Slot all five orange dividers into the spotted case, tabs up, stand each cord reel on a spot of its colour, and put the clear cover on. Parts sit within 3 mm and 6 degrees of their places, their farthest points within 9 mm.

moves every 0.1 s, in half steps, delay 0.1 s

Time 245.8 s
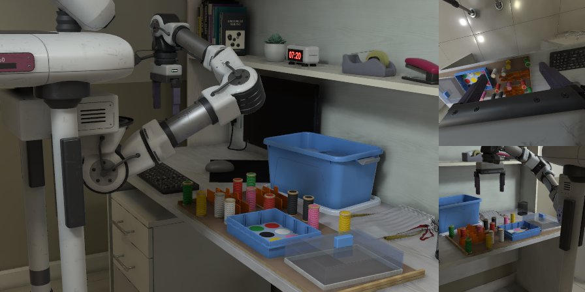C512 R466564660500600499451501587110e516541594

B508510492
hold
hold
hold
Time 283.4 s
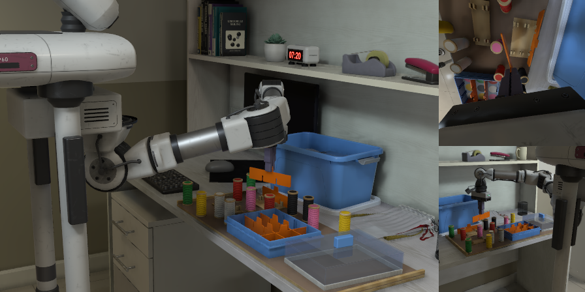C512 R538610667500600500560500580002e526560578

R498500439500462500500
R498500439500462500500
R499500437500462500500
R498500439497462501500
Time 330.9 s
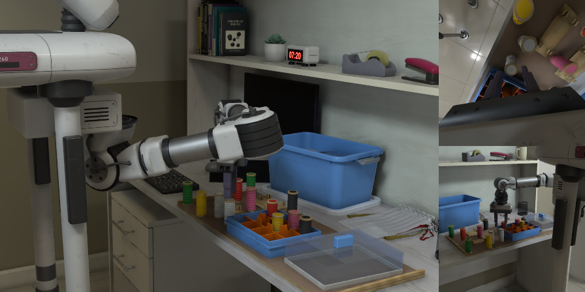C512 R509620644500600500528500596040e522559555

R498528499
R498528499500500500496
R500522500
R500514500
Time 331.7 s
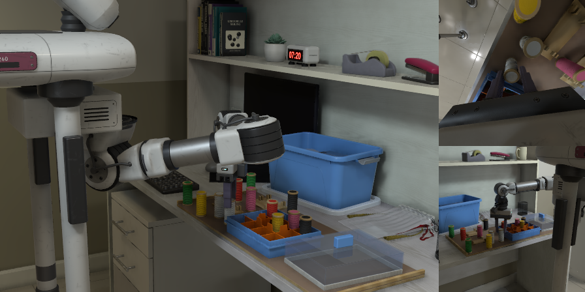C512 R509628644500600500528500596033e523562555

hold
R500500500500500500496
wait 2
R500484500
R501466498
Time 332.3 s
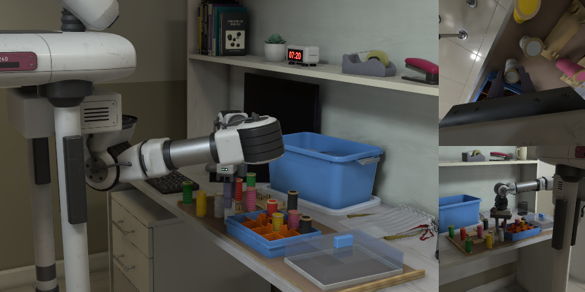C512 R509627644500600500528500596030e523562555

R504442497
R508422497
R526418488500498500500
R549426476500494500500
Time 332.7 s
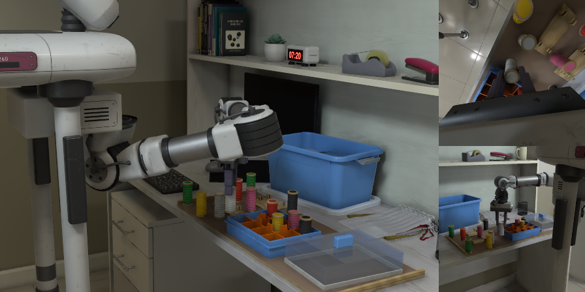C512 R510614643500600500528500596030e520556553

R574452464500492500500
R591476457498490499500
R597494453498490499500
R595500454498490499500
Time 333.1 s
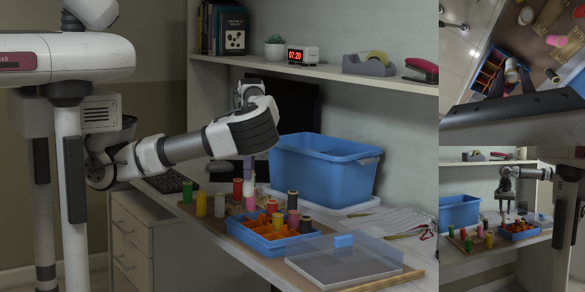C512 R527605635500600500521500598030e518557545

R582504461500492500500
R564508468500494500500
R540510481499496497500
R520508490499498497500
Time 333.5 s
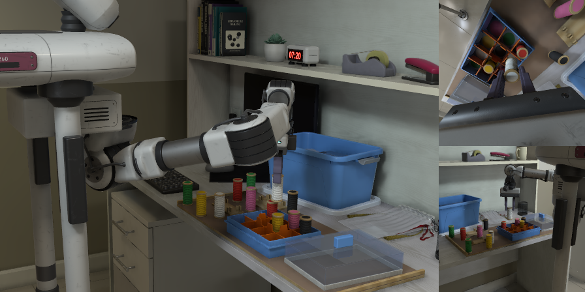C512 R543606627499600500516500599030e518560542

R508504497
hold
hold
hold
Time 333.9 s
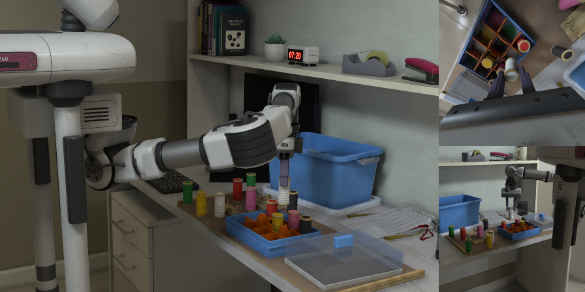C512 R544607627500600500516500599030e518561542

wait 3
R500514500
R500530500
R500546500
R498556499
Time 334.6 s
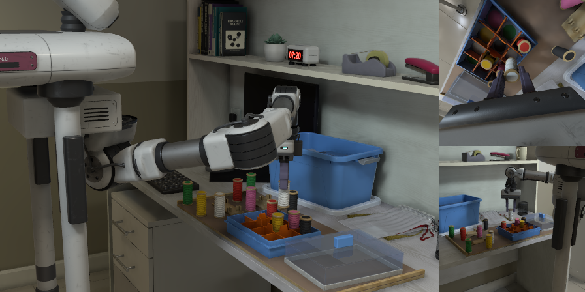C512 R544611627500600500516500599030e518563541

R498560499
R500556500
R500542500
R500526500
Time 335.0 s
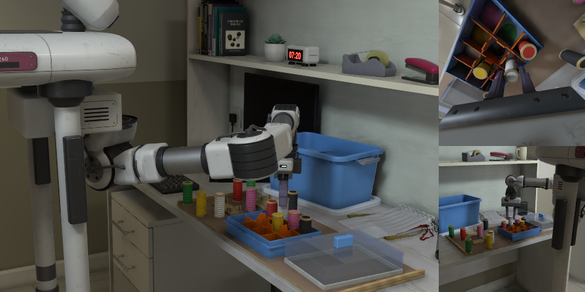C512 R544623627500600500516500599030e519569540

R500516500
R500512500500498500510
R500508500
R500504500500500500500
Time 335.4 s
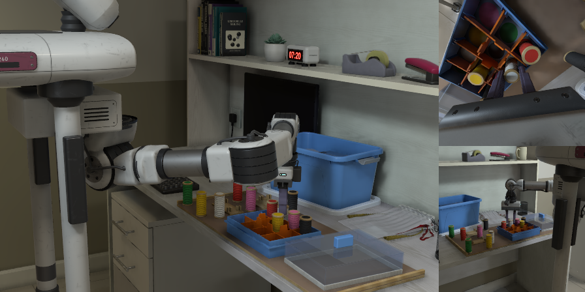C512 R544626627500600500515500599032e519570540

hold
hold
hold
R500484500
R500468500
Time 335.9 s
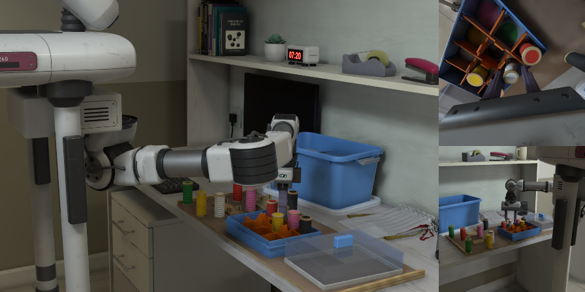C512 R544627627500600500515500599040e519570540

R503454504
R503450512
R510464536
R518484561
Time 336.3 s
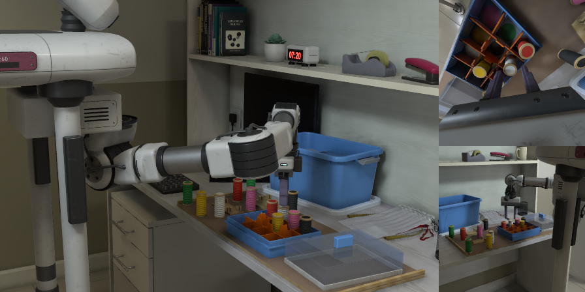C512 R545617629500600500515500599040e520565544

R525498583
R527500597
R529500602
R528504600
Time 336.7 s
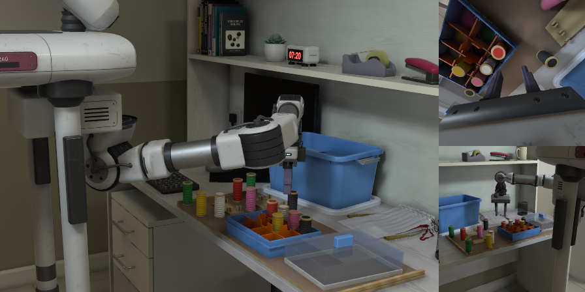C512 R550616647499600500515500599040e526565564

R524510584
R518516566
R513518539
R508516517
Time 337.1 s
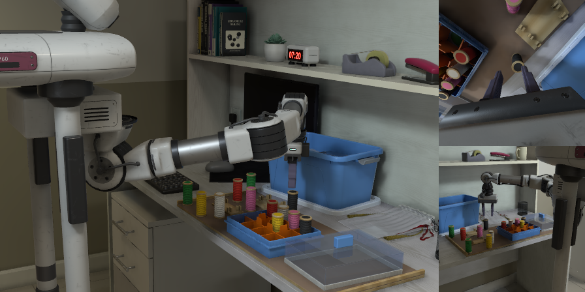C512 R555619663499600500515500599040e527567579

R503508504
hold
hold
hold
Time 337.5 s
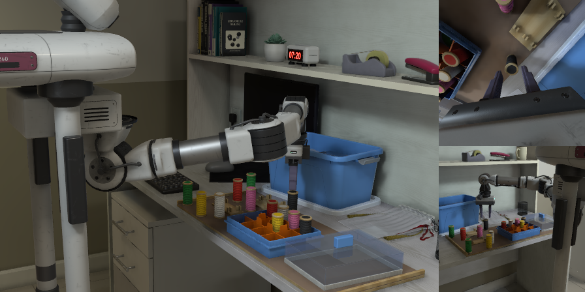C512 R555620664500600500515500599040e528567579

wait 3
R500512500
R500522500
R500528500
R503530499500500500496
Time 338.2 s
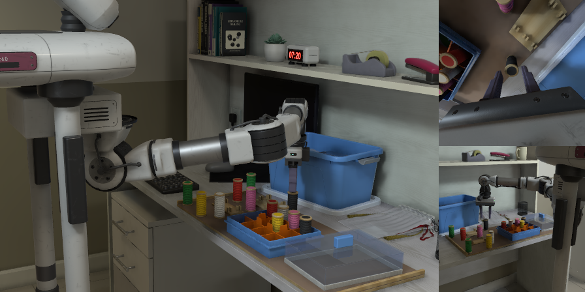C512 R555623664500600500515500599040e528569579

R503524499
R500516500
hold
R500502500500500500496
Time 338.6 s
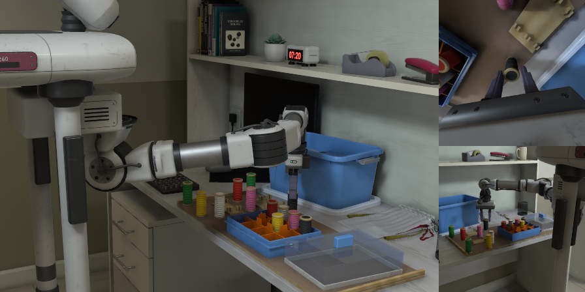C512 R555628664500600500515500599036e528571578

hold
R500500500500500500496
hold
R500500500500500500496
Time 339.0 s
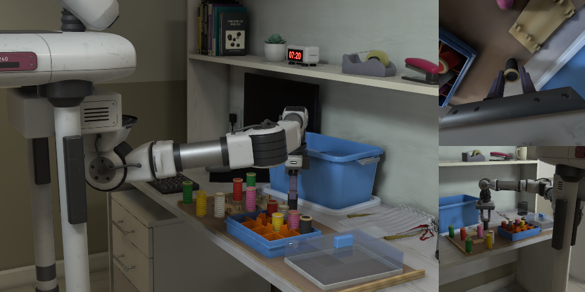C512 R555628664500600500515500599030e528571578

R500498500
R500486500
R500468500
R499444497
R496424494
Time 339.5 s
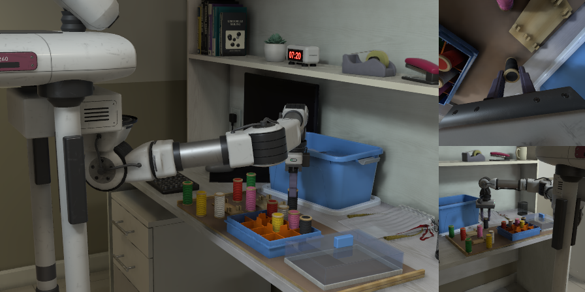C512 R555623664500600500515500599030e528568578

R489418477500502500500
R478424457500504500500
R465448433500506500500
R457472413499508502500
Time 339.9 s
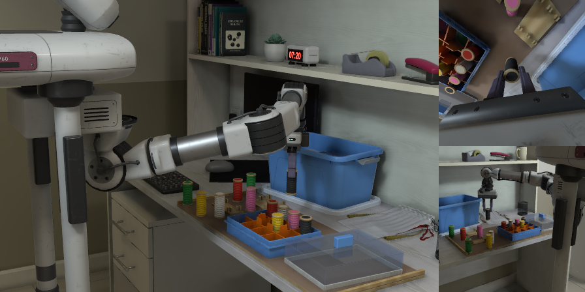C512 R552607658500600500517500599030e525560570

R452490405499508502500
R451498402499508502500
R450502404499510502500
R453502407499508502500
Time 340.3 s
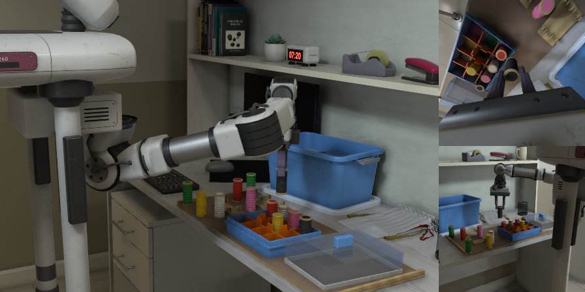C512 R542605637501600500523500597030e520558548

R460506421499506502500
R469508439500506500500
R480510462
R490508480499502502500
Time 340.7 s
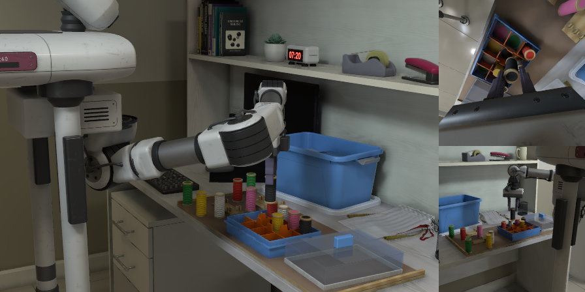C512 R534606622501600500528500596030e513559535

R496506494
hold
hold
hold
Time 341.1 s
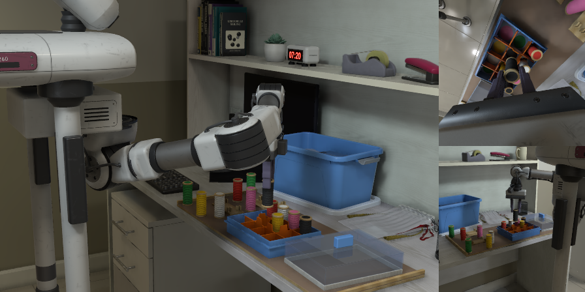C512 R533607621500600500528500596030e513560534

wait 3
R500514500
R501528498
R501546498
R500556500
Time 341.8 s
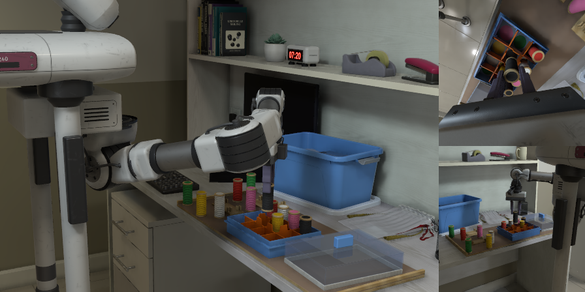C512 R533612621500600500528501596030e514562533

R500560500
R498556499
R498542499
R500526500
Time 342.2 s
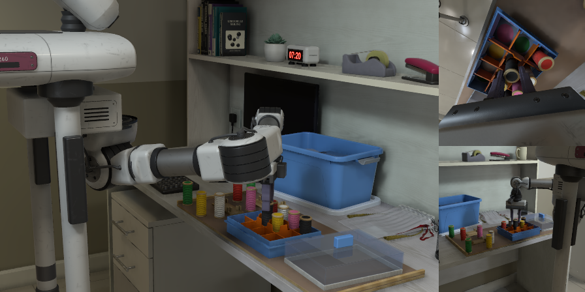C512 R533624621500600500528501596030e514568533

R500516500
R500512500500500500511
R500508500
hold
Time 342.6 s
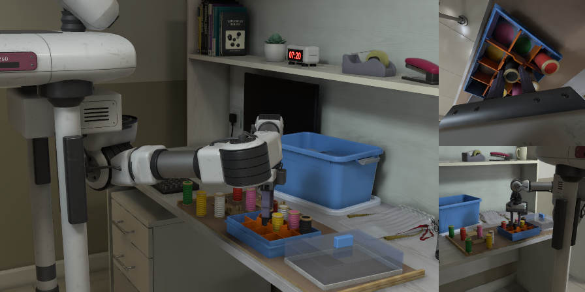C512 R533626621500600500528500596030e515569533

hold
hold
hold
hold
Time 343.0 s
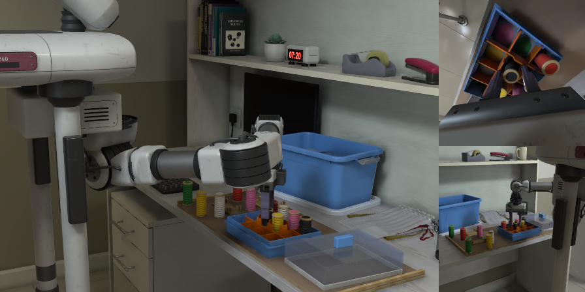C512 R533627621500600500528500596041e515569533

hold
R500486500
R500472500
R496464505
R489462515
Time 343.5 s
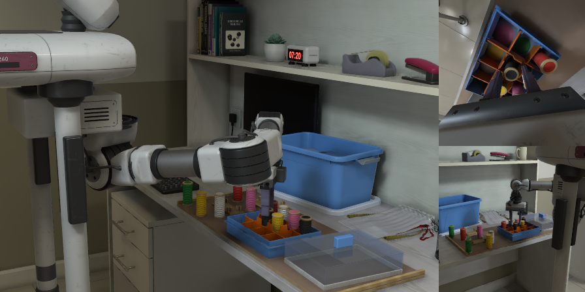C512 R533623621500600500528500596041e514567533

R475474530
R460488547
R446498563502500501500
R436500574
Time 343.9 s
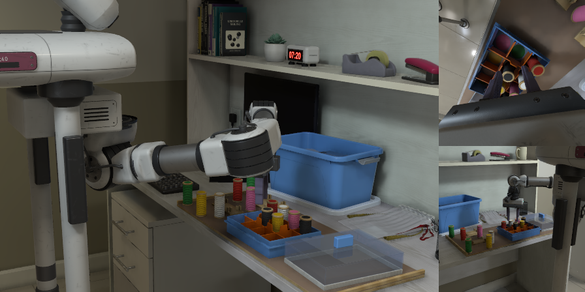C512 R527618628500600500528500596041e518564541

R435500578
R434500579
R434502575
R438502570
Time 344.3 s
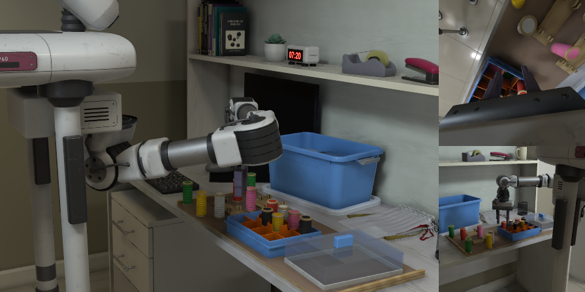C512 R513618645500600500528500596041e523561558

R450504558
R461506546
R476508527
R490508513
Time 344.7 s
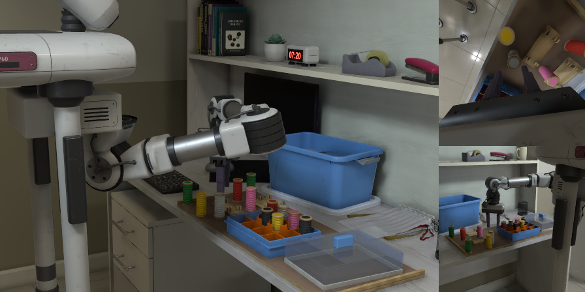C512 R503619656500600500528500596041e525560570

R497506505
hold
hold
hold
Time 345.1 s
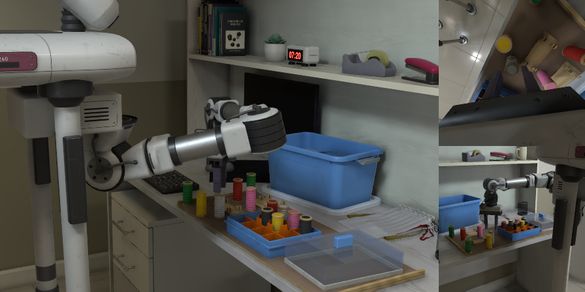C512 R502620657500600500528500596041e526560570

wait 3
R500510500
R500520500
R500526500
R500528500500500500496
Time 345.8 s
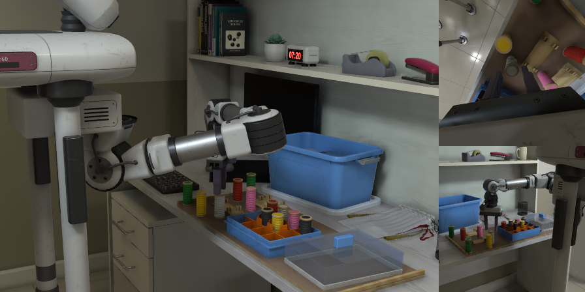C512 R502623657500600500528500596041e526562570

R500524500
R500516500
hold
R500502500500500500496
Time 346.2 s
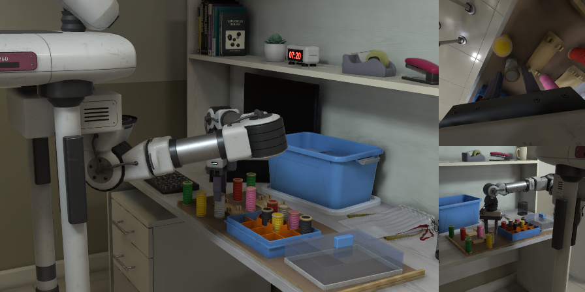C512 R502627657500600500528500596037e526564571

hold
R500500500500500500496
hold
R500500500500500500496
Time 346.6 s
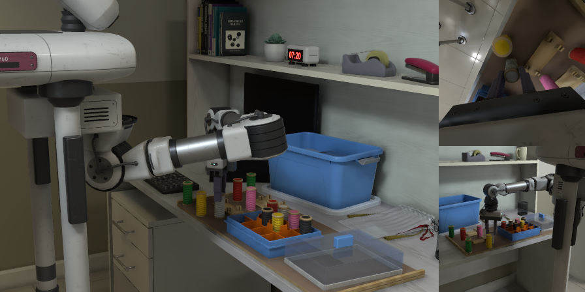C512 R502628657500600500528500596030e526564571

R500498500
R500486500
R500468500
R501444498
R503426493
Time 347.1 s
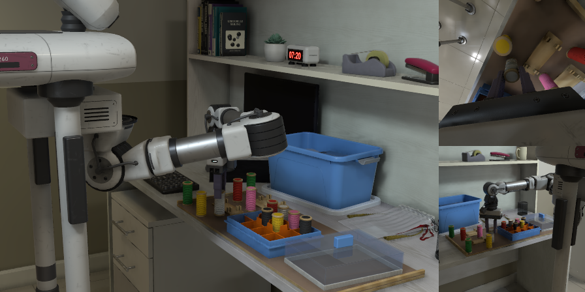C512 R502623657500600500528500596030e526561570

R513420477500498500500
R522426457500496500500
R532448431500494500500
R541472413498494499500
